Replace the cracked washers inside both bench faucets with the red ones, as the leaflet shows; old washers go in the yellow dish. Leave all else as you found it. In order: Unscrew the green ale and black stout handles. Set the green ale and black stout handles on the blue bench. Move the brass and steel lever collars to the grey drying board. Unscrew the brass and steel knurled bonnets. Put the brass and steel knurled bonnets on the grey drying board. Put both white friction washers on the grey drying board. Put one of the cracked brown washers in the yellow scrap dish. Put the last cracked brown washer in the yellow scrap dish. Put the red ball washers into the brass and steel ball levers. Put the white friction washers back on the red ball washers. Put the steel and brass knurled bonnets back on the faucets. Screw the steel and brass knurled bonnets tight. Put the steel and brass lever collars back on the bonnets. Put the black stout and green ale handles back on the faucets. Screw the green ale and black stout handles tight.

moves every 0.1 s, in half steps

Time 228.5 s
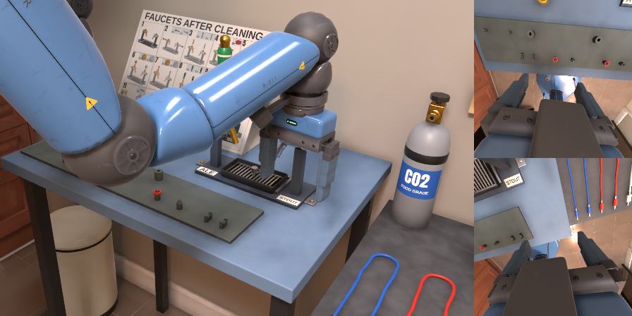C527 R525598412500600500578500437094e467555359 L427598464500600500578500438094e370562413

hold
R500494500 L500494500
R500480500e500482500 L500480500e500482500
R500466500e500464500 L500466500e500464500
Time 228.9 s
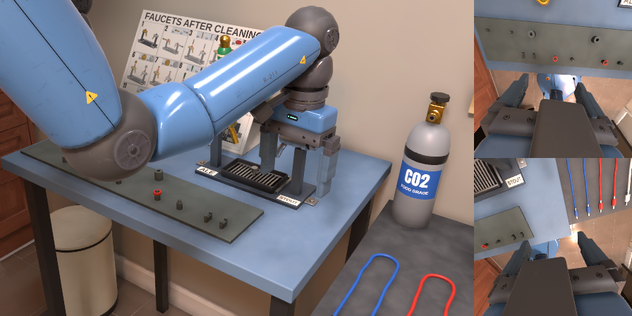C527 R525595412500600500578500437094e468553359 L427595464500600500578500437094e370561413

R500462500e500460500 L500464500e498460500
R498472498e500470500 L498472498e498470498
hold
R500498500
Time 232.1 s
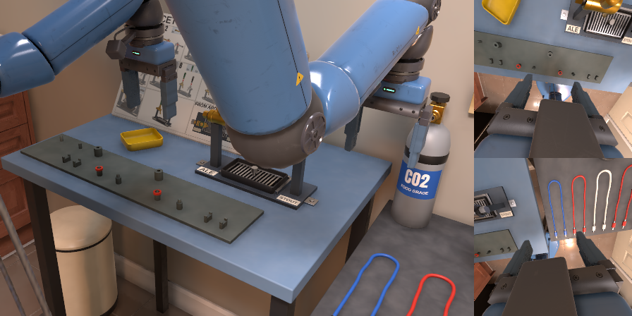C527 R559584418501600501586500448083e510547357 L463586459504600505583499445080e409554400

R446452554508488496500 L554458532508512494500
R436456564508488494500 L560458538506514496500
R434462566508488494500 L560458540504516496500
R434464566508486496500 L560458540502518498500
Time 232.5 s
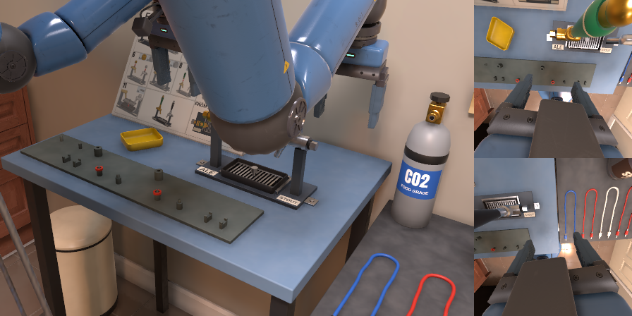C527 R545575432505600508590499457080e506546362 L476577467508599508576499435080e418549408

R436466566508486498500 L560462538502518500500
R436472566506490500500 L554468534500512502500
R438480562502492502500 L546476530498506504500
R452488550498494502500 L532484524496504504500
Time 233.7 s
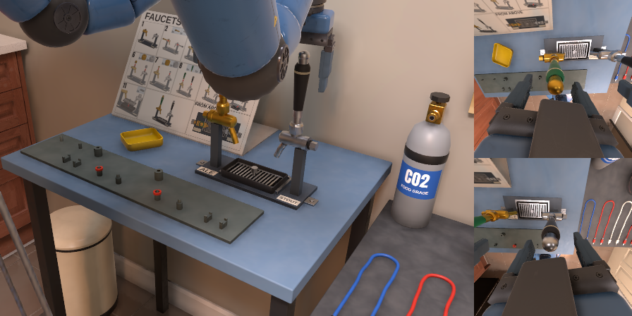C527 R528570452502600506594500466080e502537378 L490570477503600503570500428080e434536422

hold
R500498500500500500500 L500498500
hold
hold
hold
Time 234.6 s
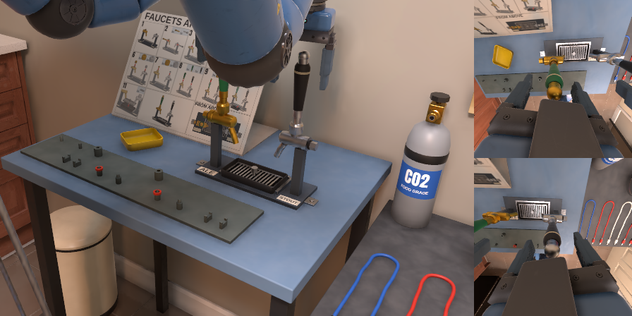C527 R529570455501600503594500466080e503534381 L493570479502600502570500428072e436533424

R512502524492500502500 L520500520496500504500
R508500514 L512500512
hold
hold
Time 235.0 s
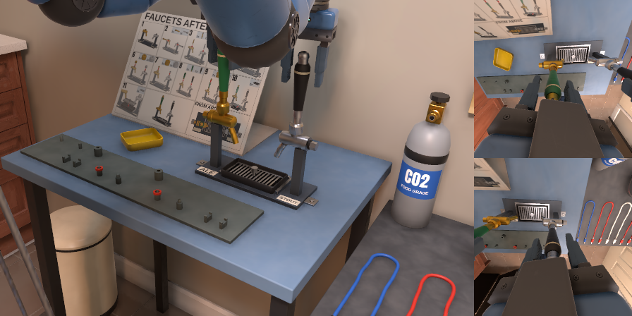C527 R531570458500600500594500466050e505529385 L495570482500600500570500428050e439529427

R498496498502500500460 L498496496500500500460
R498498498500500500460 L500498498500500500460
R500500500500500500464 L500500500500500500460
hold
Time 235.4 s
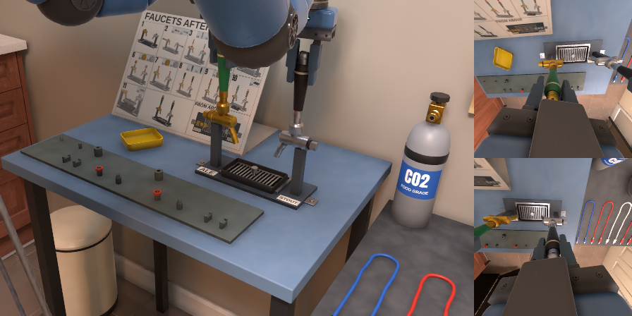C527 R531569458500600500594500466027e504530385 L495570481500600500570500428029e439529427

L500500500500500500464
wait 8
L502498500
hold
hold
hold
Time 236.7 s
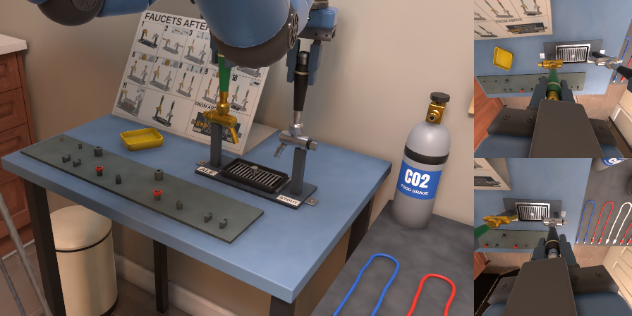C527 R531569458500600500594500466027e504529385 L495570481500600500570500428028e439529427

R500502500500454500500 L500498500500454500500
R500502500500408500500 L500498500500408500500
R500502500500392500500 L500498500500394500500
R498500500500390500500 L500498500500392500500
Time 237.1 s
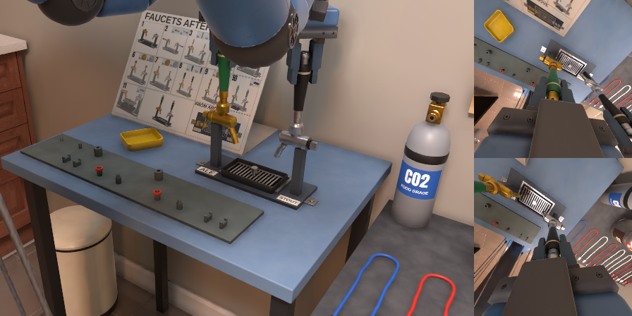C527 R531569458500600500595500530027e504529385 L495570481500600500599500485028e439529427

R498500500500392502500 L500498500500392500500
R498500500500392502500 L500498500502392500500
R500500498500390500500 L500498500502390500500
R498500498500390500500 L500498500500390500500
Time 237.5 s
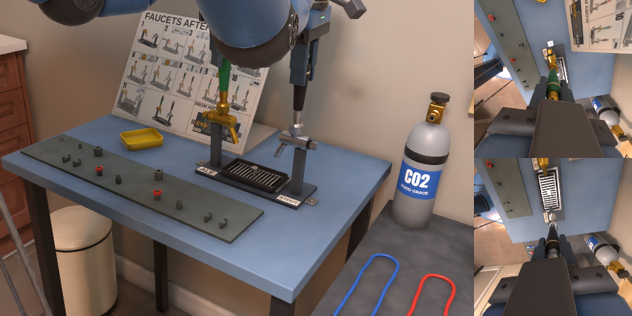C527 R531569458500600500541500591027e504530385 L495570481500600500577500563028e439529427

R498500498500392500500 L500498500500392498500
R500500500498392500500 L498498498500394500500
R500500500498392502500 L500498498500392500500
R500500498500392502500 L500498500500392500500
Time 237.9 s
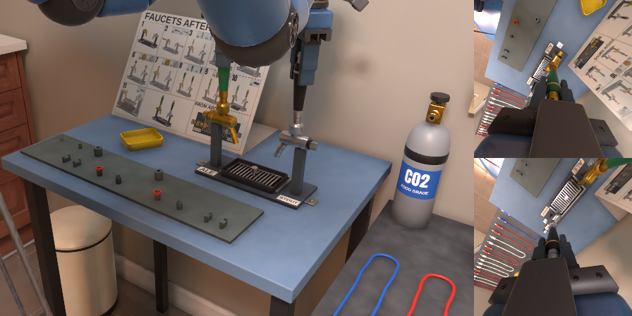C527 R531569458500600500461500592027e505529385 L495570481500600500506500600028e439529427

R498500498500392500500 L500498500500392500500
R498500498500400500511 L500498498500398500511
R500502498500438500500 L500498498500436500500
R500502498500478500500
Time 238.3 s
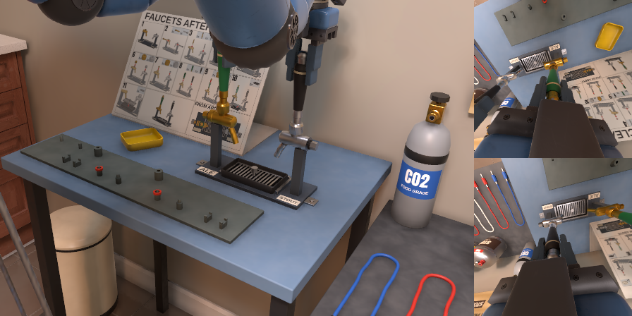C527 R531570458500600500417500555036e504530385 L495569481500600500450500586031e439529427

hold
R500498500
hold
R500498500500510500500 L498500500500508500500
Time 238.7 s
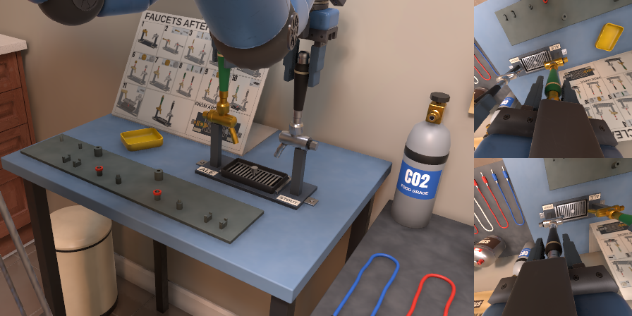C527 R531570458500600500417500556038e504530385 L495569481500600500451500587039e439529427

R500498500500550500500 L498500500500550500500
R500498500500592500500 L498500500500594500500
R500500500500612500500 L500500500500612500500
R500500500500616500500 L500500498500614500500
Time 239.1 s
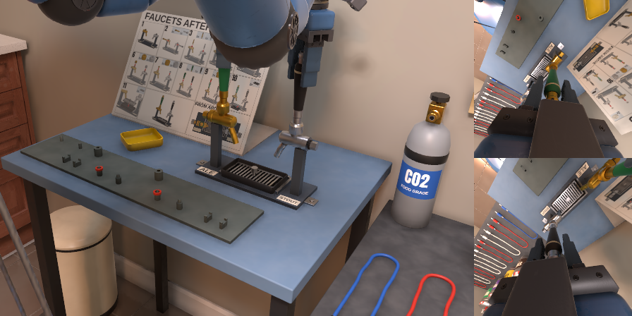C527 R531570458500600500472500596038e505530385 L495570481500600500517500598039e439529427

R500498500500618500500 L500498498500616500500
R500498500500618500500 L500498500500618500500
R498500498500616500500 L500498500500618500500
R498500498500616500500 L500500500500616500500
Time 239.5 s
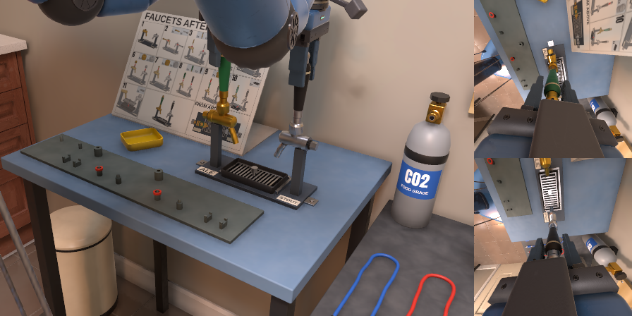C527 R531570458500600500557500582038e504530385 L495569481500600500588500548039e439529427

R500500500500616500500 L500500500500616500500
R500498500500616500500 L500500500500616500500
R500498500500618500500 L500500498500616500500
R500500500500616500500 L498500498500616500500
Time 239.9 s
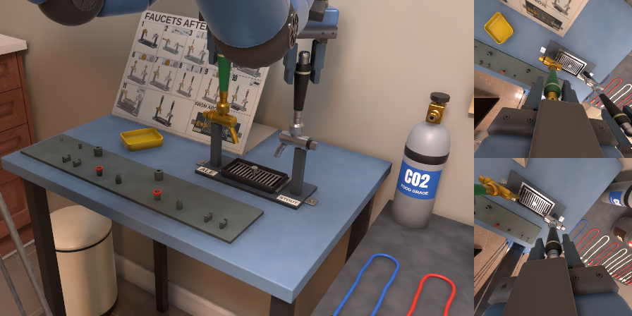C527 R531569458500600500600500507038e504529385 L495570481500600500593500462039e439529427

R500500500500616500500 L498498500500618500500
R500500498500616500500 L500498500500616500500
R500498498500616500500 L500498500500616500500
R500498500500618500500 L500500500500618500500
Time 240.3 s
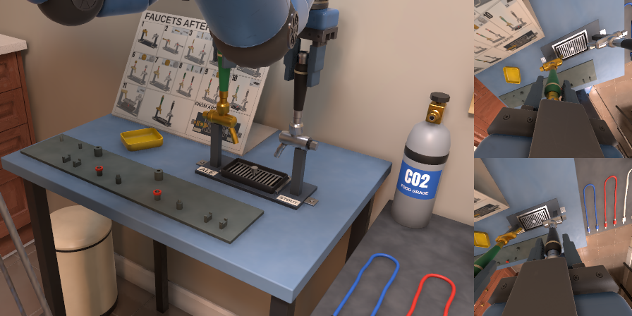C527 R531569458500600500568500427038e505529385 L495569481500600500529500404039e439529427

R500500500500616500500 L500500500500616500500
R498500500500616500500 L500500498500616500500
R498500500500616500500 L500498498502616500500
R500498500502616500500 L500498500502616500500
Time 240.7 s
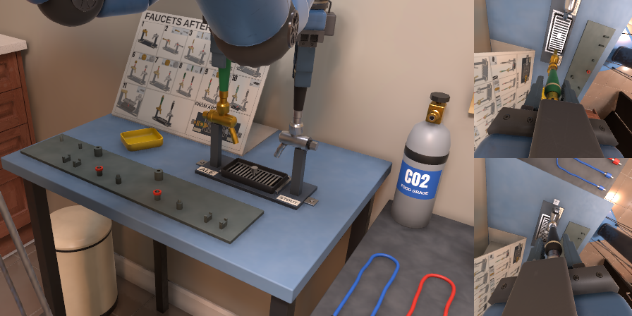C527 R531570458500600500486500401038e505529385 L495569481500600500443501418039e439529427

R500498498502618500500 L500500500500618500500
R500500498500618500500 L500500500500616500500
R500500500500616500500 L500498500500616500500
R500498500500616500500 L498498500500616500500
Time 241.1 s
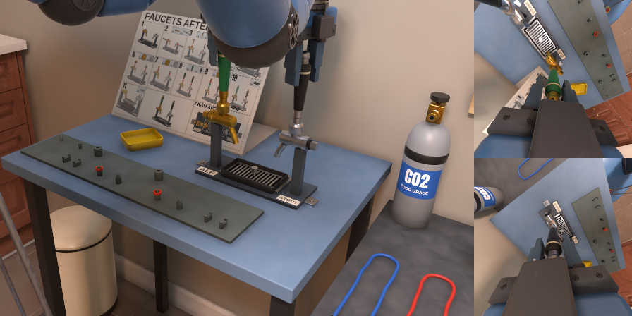C527 R531570458500600500414500449038e505530385 L495569481500600500400500492039e439529427

R498500500500616500500 L498500498500616500500
R500500500500608500462 L500500498500608500462
R500500498500568500500 L500500500500568500500
R500498498 L500498500500524500500
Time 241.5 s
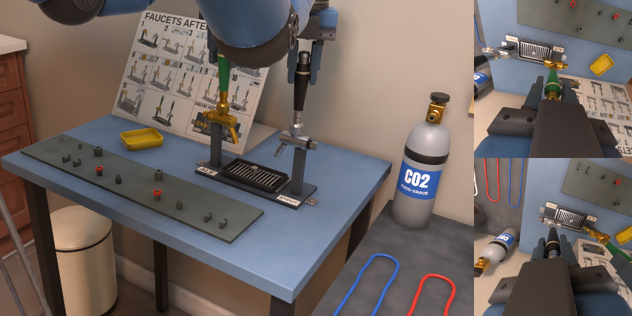C527 R531570458500600500401500510028e505530385 L495569481500600500415500553039e439529427

hold
hold
hold
R500498500500492500500 L500500500500492500500
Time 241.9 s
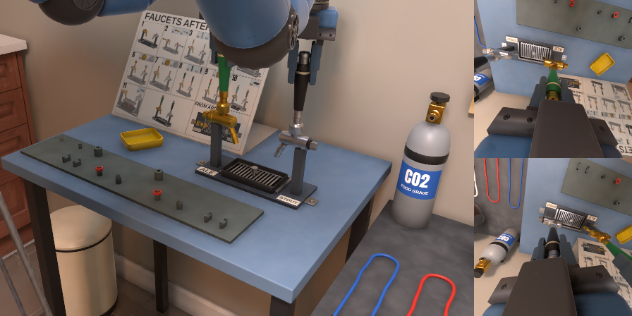C527 R531570458500600500400500509027e505530385 L495569481500600500415500553028e439529427

R500498500500452500500 L500500500500450500500
R500498500500406500500 L500500498502406500500
R498498500500386500500 L500500498502388500500
R498498500500384500500 L500500500500384500500
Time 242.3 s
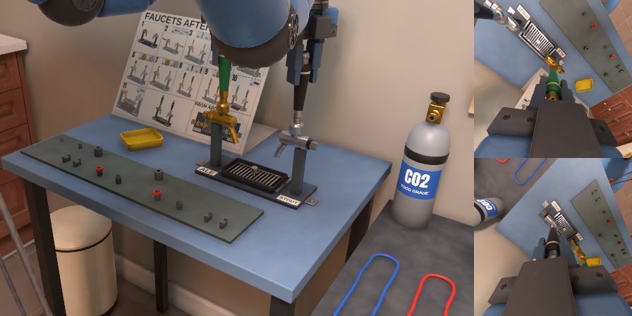C527 R531570458500600500418500443027e505530385 L495569481500600501401500486028e439529427

R500498500500384500500 L498500500500382500500
R500498500500384500500 L498500500500384500500
R500498498500384500500 L500500500500384500500
R500498498500384500500 L500500498500384500500
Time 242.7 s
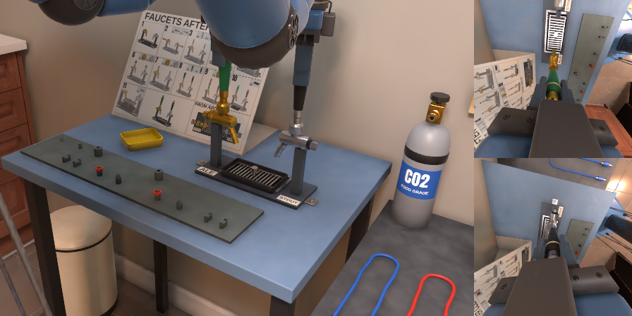C527 R531569458500600500492500400027e504530385 L495569481500600500449500414028e439529427

R500498500498384500500 L500500498500384500500
R500498500498384500500 L500500498500384500500
R498498498500382500500 L500500500500382500500
R500498498500382500500 L500500500500382498500
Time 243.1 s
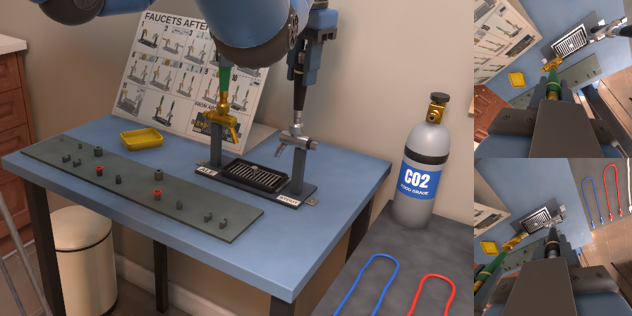C527 R531569458500600500573500432027e504530385 L495569481500600500535500406028e439529427

R500498500500384500500 L500500500500384498500
R500498500500384500500 L500500500500384500500
R500498500500384500500 L500500500500384500500
R500498500500384500500 L500500498500384498500
